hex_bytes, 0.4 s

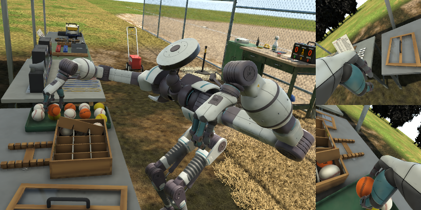R -543 625 1449, -1 100 -1, -65 -1 -76, 44, tips 21 13 153, 21 99 154, 9 55 79. L 189 413 787, 1 100 -1, 72 0 70, 15, tips 21 -40 153, 34 -75 155, 9 -76 155. Base. Camera 756, 3 36 93, 100 -10 0

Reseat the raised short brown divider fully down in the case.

B548E46CC7FD80E5C6C1C800800800800800800800800800800800800800800800E08800800800800800800800800800800800800
